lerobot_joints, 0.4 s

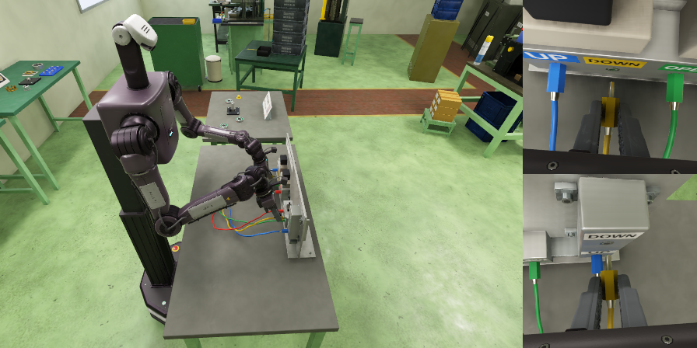R joints 10 15 -9 107 -34 -91 41, 546 -230 202, 43 -22 -88, 0 -97 24, 15. L joints 9 20 -23 90 -28 -64 53, 547 173 69, 43 0 -90, 0 -100 0, 15. Torso joints 911. Base. Camera 428 -965 1060, 5 76 -65, 100 -5 2
{"right_j1.pos": 10.1, "right_j2.pos": 15.0, "right_j3.pos": -9.5, "right_j4.pos": 106.5, "right_j5.pos": -33.9, "right_j6.pos": -91.0, "right_j7.pos": 41.0, "right_grip.pos": 14, "left_j1.pos": 9.5, "left_j2.pos": 20.4, "left_j3.pos": -22.6, "left_j4.pos": 90.1, "left_j5.pos": -28.0, "left_j6.pos": -64.4, "left_j7.pos": 53.3, "left_grip.pos": 14, "t1.pos": 910.5, "forward.pos": 0.0, "left.pos": 0.0, "turn_left.pos": 0.0}

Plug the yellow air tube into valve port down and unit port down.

{"right_j1.pos": 11.4, "right_j2.pos": 14.9, "right_j3.pos": -9.7, "right_j4.pos": 105.1, "right_j5.pos": -33.7, "right_j6.pos": -90.8, "right_j7.pos": 40.8, "right_grip.pos": 0, "left_j1.pos": 10.6, "left_j2.pos": 19.9, "left_j3.pos": -22.5, "left_j4.pos": 88.7, "left_j5.pos": -28.1, "left_j6.pos": -64.3, "left_j7.pos": 53.0, "left_grip.pos": 0, "t1.pos": 910.5, "forward.pos": -0.1, "left.pos": 0.0, "turn_left.pos": 0.0}
